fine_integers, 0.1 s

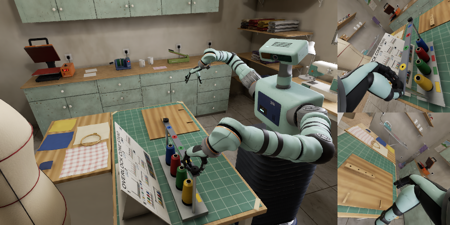R 400 -399 1142, 0 0 -100, 91 -42 0, 81, tips 13 -10 103, 18 89 104, 3 90 105. L 630 350 1119, -1 0 -100, -79 61 1, 24, tips 13 -22 105, 20 -58 105, 5 -58 106. Base. Camera 792 816 1607, -15 -86 -48, -98 19 -4
40009,-39852,114162,26465,16880,-71,8060,1261,-1034,10330,1783,8898,10428,339,8963,10528,62967,34951,111945,13799,-28174,-60,2386,1278,-2171,10472,2006,-5787,10505,513,-5847,10559,0,0,0

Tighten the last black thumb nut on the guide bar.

39943,-39843,114184,26469,16881,-60,8060,1258,-1031,10331,1784,8896,10429,337,8961,10529,62832,35009,111909,19828,-24404,-32,2808,1278,-1971,10472,2006,-6087,10505,513,-6147,10559,10,-8,-2
